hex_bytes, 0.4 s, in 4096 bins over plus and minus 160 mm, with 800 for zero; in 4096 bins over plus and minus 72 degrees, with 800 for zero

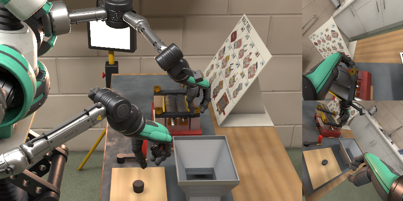R -2 656 883, 0 100 0, 80 0 60, 18, tips 15 31 124, 23 63 125, 6 64 125, -10 40 66, -21 39 60. L 143 714 1225, 0 100 -1, -80 -1 -60, 16, tips 16 -31 124, 23 -60 125, 7 -64 125, -10 -40 61, -21 -40 55. Base. Camera 858, 0 49 87, 100 0 0

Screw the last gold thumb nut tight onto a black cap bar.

800800800800800800CF38008008008008008008008008008008008008008008007FA80C8038027F7D67FEC7FE7D37F77F980D8027FB80D8098028017DE7F98037EB800800800
